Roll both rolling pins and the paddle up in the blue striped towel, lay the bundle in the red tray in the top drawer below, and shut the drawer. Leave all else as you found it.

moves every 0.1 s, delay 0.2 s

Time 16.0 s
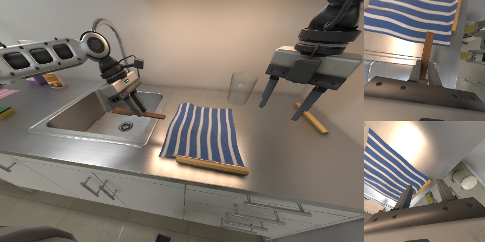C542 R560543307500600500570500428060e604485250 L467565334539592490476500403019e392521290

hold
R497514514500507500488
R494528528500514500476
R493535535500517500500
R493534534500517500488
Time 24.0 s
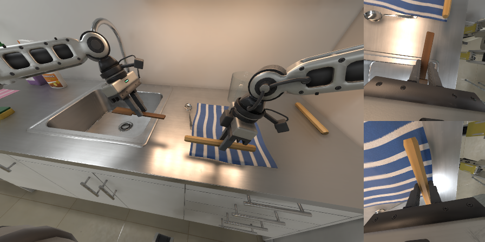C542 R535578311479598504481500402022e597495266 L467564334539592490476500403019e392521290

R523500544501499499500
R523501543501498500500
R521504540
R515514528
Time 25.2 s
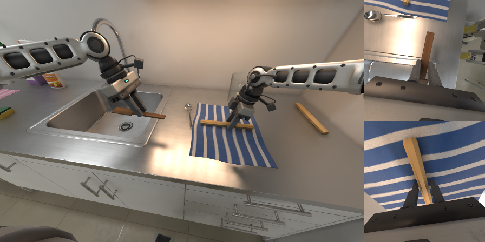C542 R552588342479598503484500401031e592513278 L467565334539592490476500403019e392521290

R503482500501501500500
R508468500501503500503
R518472500501509500500
R527487501501514501500
R534495502502517502500
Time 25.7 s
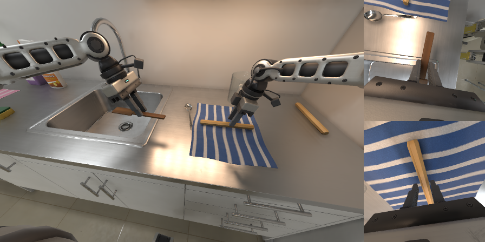C542 R555580343479598505480501402034e595508275 L467564334539592490476500403019e392521290

R536498502502518502500
R536499502502518501500
R536499502502518501504
R536498502502517501500
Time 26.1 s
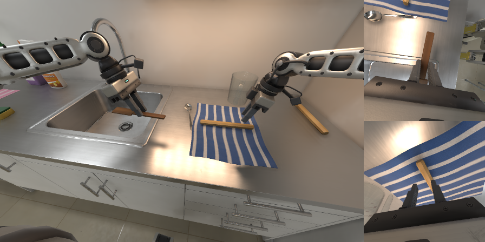C542 R569577343479597513456503410034e603507268 L467564334539592490476500403019e392521290

R536498502502517501500
R536499502502518502500e515505486
R537499501502518502503e516508486
R537499501502518501500
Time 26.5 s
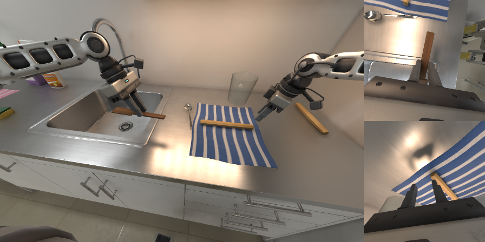C542 R582577344481596520437504422038e607507264 L467564334539592490476500403019e392521290

R536498502502517501500
R536499502502517501500e510508489
R537499502503518501504e510508490
R537499501502518501500e508506491
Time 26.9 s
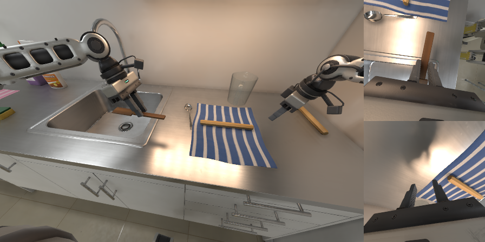C542 R598576344485595528419504442041e613510259 L467565334539592490476500403019e392521290

R537498501502518501500e505502494
R537499501502518501500
R537498501503518501503
R537498501502517502500
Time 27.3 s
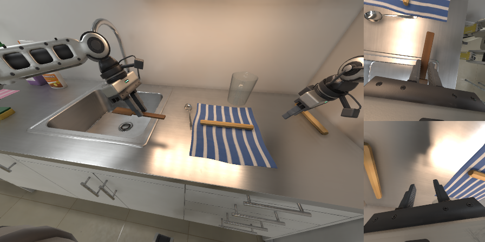C542 R614576345492594534406504466045e616513255 L467565334539592491476500403019e392521290

R537499501502517502500
R537499501502518501500
R537499501502518501504
R537498501502517501500e499510504
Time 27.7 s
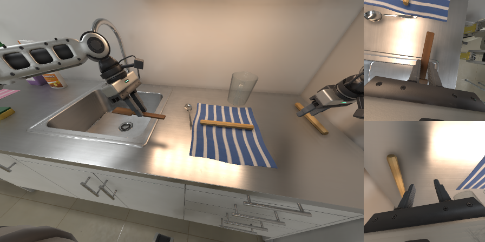C542 R632575345500592538400502495048e618515254 L467565334539592490476500403019e392521290

R534499501502516501500
R522500500501511500500
R507499501501504500500
hold
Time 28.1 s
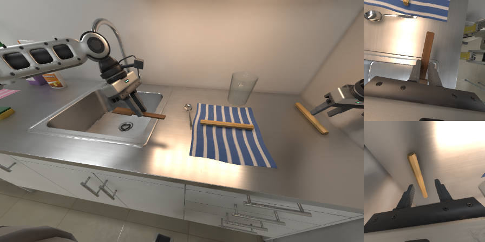C542 R646575345507591540402500517052e617518256 L467565334539592490476500403019e392521290

hold
R501513500500499500500
R502526500499498499500
R502530500499498499500
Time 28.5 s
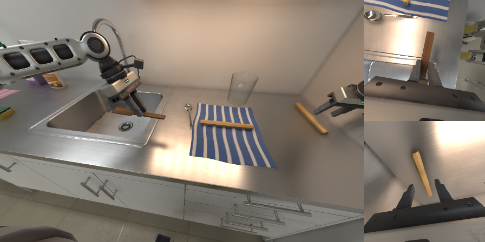C542 R648574346508591540402500521052e617518257 L467565334539592490476500403019e392521290

R501525501500498500500
R501518500
R501512500
hold
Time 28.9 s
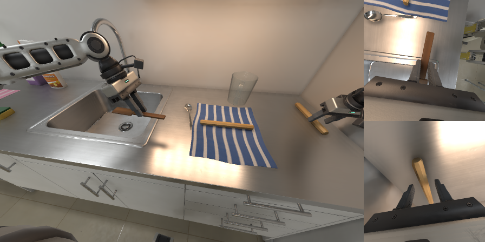C542 R648585346508591540402501518052e617524258 L467565334539592490476500403019e392521290

R499502500
hold
R500500500500500500460
R501500500500500500460
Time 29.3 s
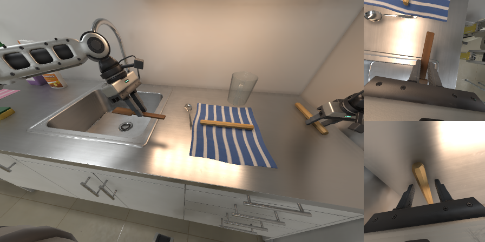C542 R648589346508591540402500518052e617525258 L467565334539592490476500403019e392521290

R500500500500500500460
R500500500500500500490
R500500500500500500490
R500500500500500500490
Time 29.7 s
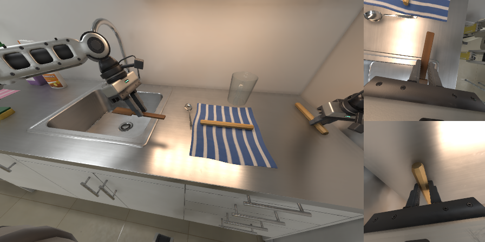C542 R649588346508591540402500518022e617525258 L467565334539592490476500403019e392521290

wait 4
R498483499
R493467497500499500500
R479469491500493500500
R464483484499486500500
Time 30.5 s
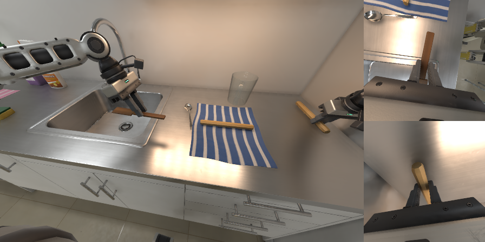C542 R648584346508591540402500518022e617524258 L467565333539592490476500403019e392521290

R455493480499483501500
R450496478500481501500e512490471
R448498478500481501500e509492475
R449498480500481501500e507497481
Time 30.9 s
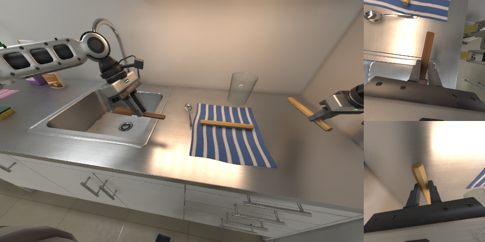C542 R632577339500592540400500498022e622517248 L467565334539592490476500403019e392521290

R454499485500480500500e504499489
R458499489500480500500e501498496
R462500494500481501500
R464501497500481501500
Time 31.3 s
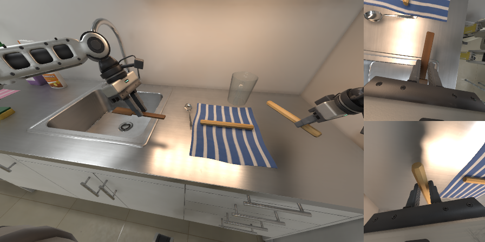C542 R612576331488592539405501469022e625515239 L467565334539592490476500403019e392521290

R466501500500481500500
R468500501500481500500
R469501501500481501500
R469501502500481501500
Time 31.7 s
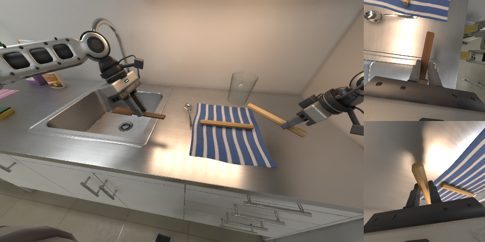C542 R595576330477592533419500441022e624515243 L467564334539592490476500403019e392521290

R470501502500481500500
R470501501500481500500
R469501501500481500500
R470501501500481500500e489499519
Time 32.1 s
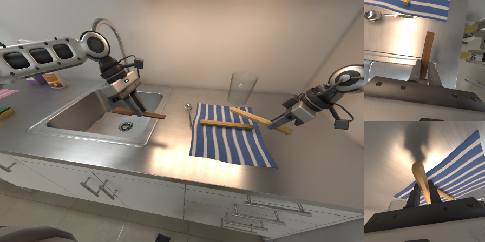C542 R583577331469592526436500423022e622515248 L467564334539592490476500403019e392521290

R470500501500482501500
R470501501500482501500
R471502501500481500500
R473504501500482500500
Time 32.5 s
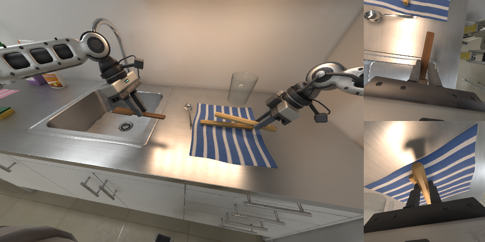C542 R570577331463591516460500408022e617516255 L467565334539592490476500403019e392521290

R480513501500487500500
R487523500500493500500
R495523500500497500500
R499518500500499500510
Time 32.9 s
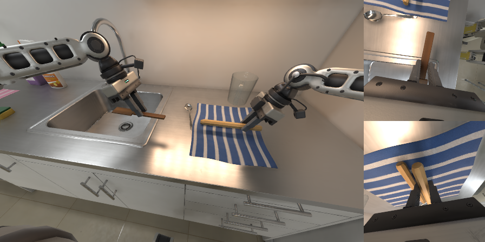C542 R560581332460592506482499402022e612518263 L467565334539592490476500403019e393521290

R500510500500500500509
hold
hold
R500498500
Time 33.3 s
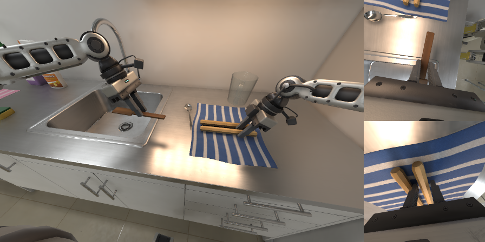C542 R559588332460592506484499401031e611522265 L467565334539592490476500403019e392521290

R500487501
R498476502500500500525e498486499
R495480505
R493492509500500500538
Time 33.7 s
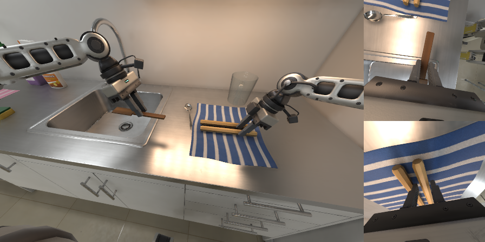C542 R559583332460591506484499401042e611519264 L467565334539592490476500403019e392521290

R492501512
R492505511
R494515507
R498523503
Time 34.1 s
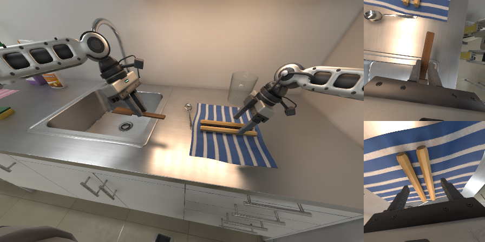C542 R556581336460592506484499401080e607519268 L467565334539592490476500403019e392521290

R500518500
R500506500
hold
R500500500500500500464
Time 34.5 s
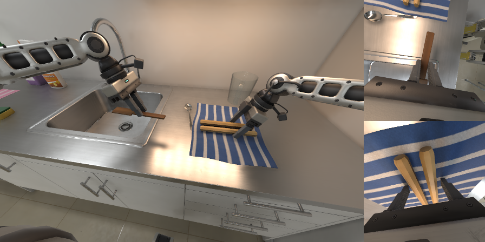C542 R555588337460591506484499401080e606522270 L467564334539592490476500403019e392521290

hold
hold
hold
R500499500500500500510
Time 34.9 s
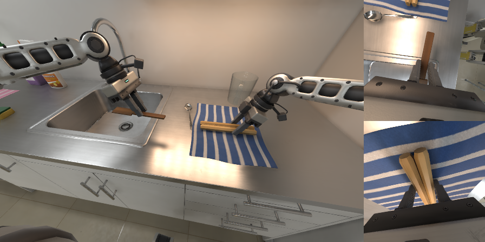C542 R555588337460591506484499401046e606522270 L467565334539592490476500403019e392521290

hold
hold
hold
R500482500 L523503501
R501466497500500500495 L546506502500499500500
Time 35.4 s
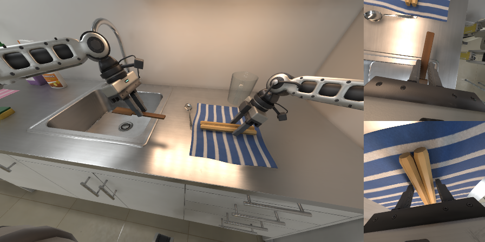C542 R555588337460591506484499401056e606522270 L467565334539592490476500403019e392521290

R505468487500500498500 L556507502
R508482475500500497494 L555506502500498500500e535493527
R511494464499500495500 L555506502500498499500e538491525
R513501458499500494494 L555507502
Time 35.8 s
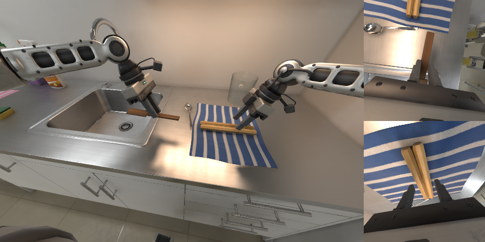C542 R556577333462592506484500401045e610515264 L485567334539592490477500403019e405518302

R514503456499500494500e519490470 L555507502501499500500
R513503456499500494493 L555507502501498500500
R513504456499499494500 L554506502500498499500
R513504459499499494500 L554507502500498499500e549501513
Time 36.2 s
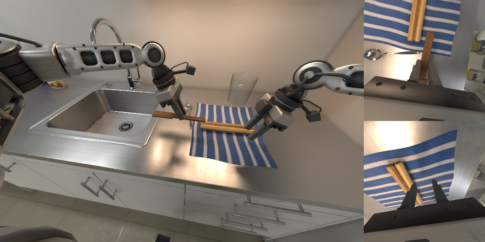C542 R561577318469595506484501401039e617512255 L506570335539592491479500402019e419517309

R508502474 L555507503e551500509
R503500491499500499500 L555507503501499500500e551503505
L554507503500498500500e554506502
L553507503e552507497
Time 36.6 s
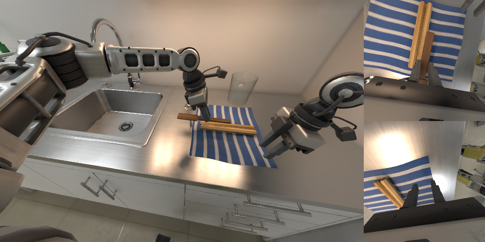C542 R566578302476597505484501401032e623512243 L530573336540592492481500402019e441517315

L547511502501499499500e547509495
L539516502501499499500
L522516502
L507515501500499500511
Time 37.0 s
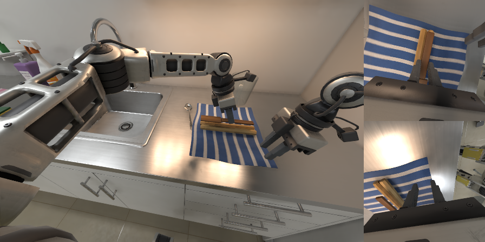C542 R566578302476597504484500401032e622511243 L554578336540591493483500401019e467522313

R499500500 L499509501
hold
hold
L499498500
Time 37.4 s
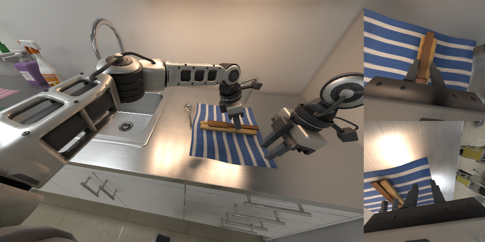C542 R566578302476597504484500401032e622512243 L558583337540591493484500401030e470525313

L495487497500500501500
L489477492501500503500
L477482483502501507500
L467495475502501511500e480477501
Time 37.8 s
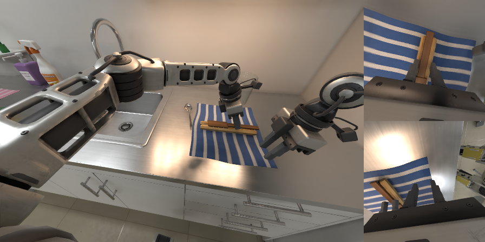C542 R566578302476597504484500401032e622512243 L556579336539592494485500401030e467521313

L462503472501500513500e480476499
L460504471501500514503e482479498
L460504471502500514500
L460504472502500514500
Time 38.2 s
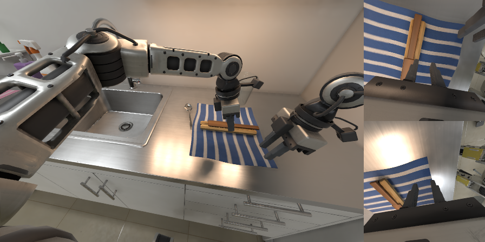C542 R566578302476597504484500401032e622512243 L543577325524597496484500401030e458512313

L460504471501500513500
L462503473501500513500
L476502483501500508500
Le500494498
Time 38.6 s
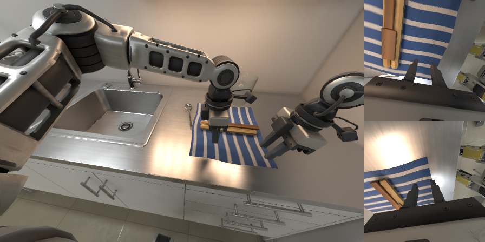C542 R566578302476597504484500401032e622511243 L528578315508600499484500401033e453507312

L499501500500500501500
hold
R500503500 L500503500
R500517500 L500517499
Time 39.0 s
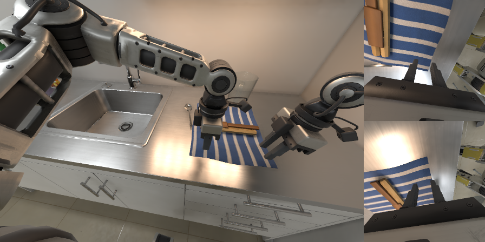C542 R566578302476597504484500401032e622512243 L522578311500600500484500401033e452504311

R500531501499500500500 L500531499499500501500
R500530501 L500530500
R500519501 L500519500
R500508499 L500509499
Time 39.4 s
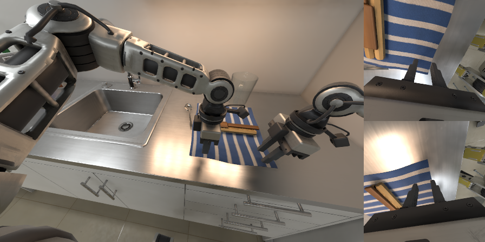C542 R566587302476597503484499401032e622515246 L521587310499600499484499401033e454509313

hold
L500503500500500500497
R501503499500500500490 L500503500500500500490
R501503499500500500490 L500503500500500500490
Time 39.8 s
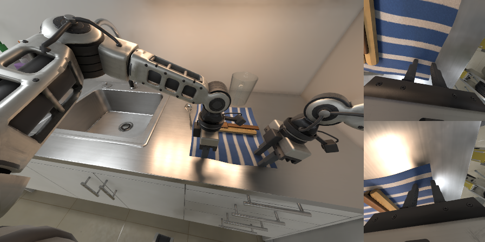C542 R566589302476597504484500401032e622516246 L522590311499600500484500401033e454510313

R501503499499500500490 L500503500500500500490
R501503500499500500490
R500503500500500500494
R500503500500500500494 L500503500500500500490
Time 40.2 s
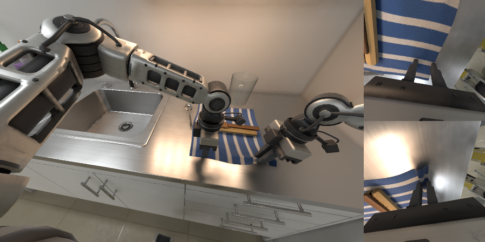C542 R566589302476597504484500401012e623516246 L522590311500600500484500401026e454510314

L500503500500500500490
L500503501500500500494
R501503499 L500503501500500501494
hold
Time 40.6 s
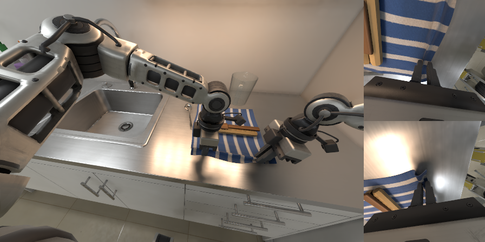C542 R566589303476597504484500401007e622516246 L522590310500600500484500401013e454510314

hold
hold
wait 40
R500497493499501499500 L498496493500501500500
R498490485 L496489484500501499500e495489497
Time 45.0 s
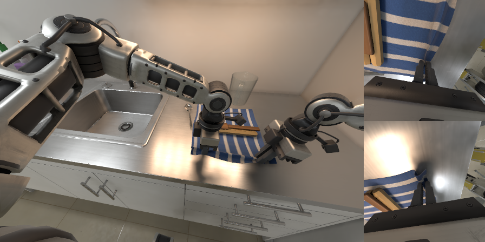C542 R566589302476597504484500401007e623516246 L522590311499600500484500401007e454510313

R496488477 L495488476500500499495e496486496
R495490471 L495491470e499488496
R496494469e507498479 L495494468e501490496
R495495469e506499479 L495494468e501490497
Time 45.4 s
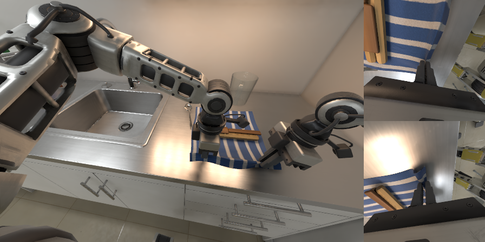C542 R565585295477597504483500401007e624515242 L520586303500600500484500401002e453507312

R495494471e506501480 L495492472e503491496
R496492477e505501483 L497490480
R500484497e500495495 L501483503
R503477519 L504475526
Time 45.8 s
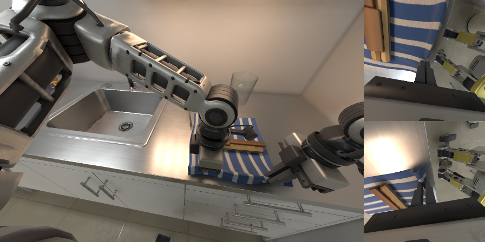C542 R562582281477597504483500401007e627515231 L518582290500600500484500401002e453501310

R505474535 L506473541
R506476542 L507477546
R507481545 L508487549e501504502
R508489547 L508497549500500500500e506508503
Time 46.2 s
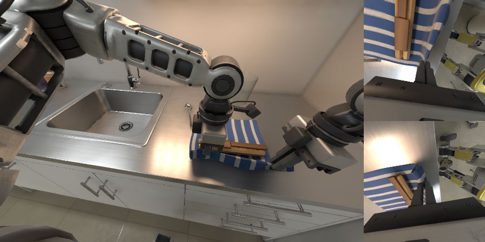C542 R564573291477597504483500401007e626511235 L520573302500600499484500401002e450500310

R508500546498500501500 L507509544495500501500e511517506
R507510541495500501500 L506520536490500502500
R506520533492500501500 L505527526488500502500
R505526525490501501500 L503528518488500502515
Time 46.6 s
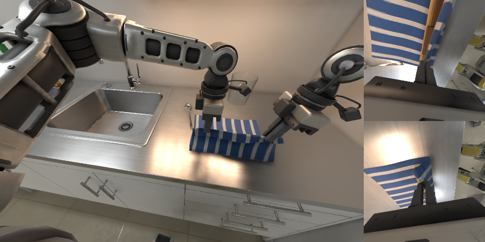C542 R567570311476597501484497401007e620508247 L523573321499600494484494402002e453505312

R503530517490501501500 L501518509492500501500
R502529511491500502510
R501519505495500501500e491508513
hold
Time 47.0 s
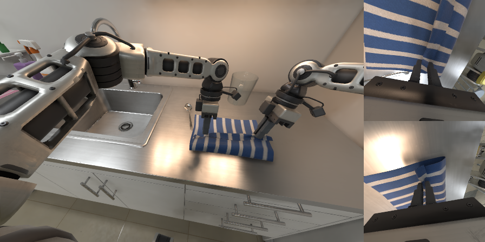C542 R569581320474596486484482403009e612514261 L524582327497598479484479404017e459516314

L500500500
R500500500500500500500
hold
R500500500
